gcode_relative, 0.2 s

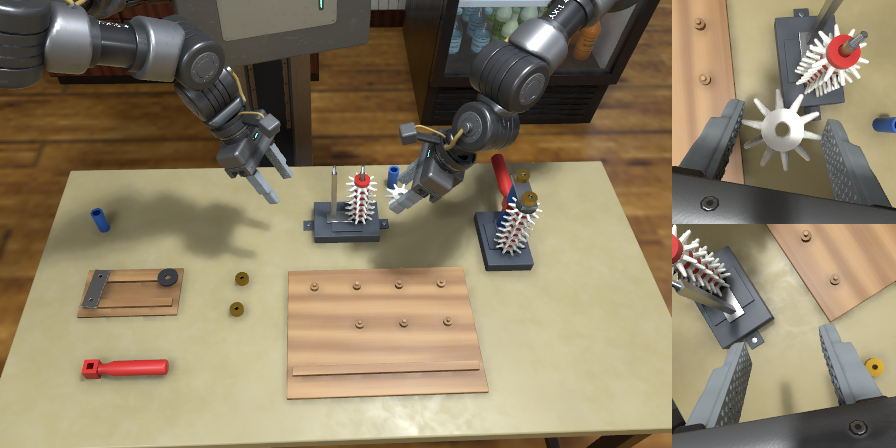R 389 -75 949, 29 41 -87, 81 -58 0, 51. L 460 128 941, -27 -42 -87, -84 54 0, 58. Base. Camera 1020 -176 1672, -57 19 -80, 29 96 2

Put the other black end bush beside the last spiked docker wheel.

T1 G91 G1 X2.3 Y-18.8 Z-3.5
T2 G91 G1 X-13.6 Y-7.1 Z7.6 A0.0 B0.0 C0.0 S47.7
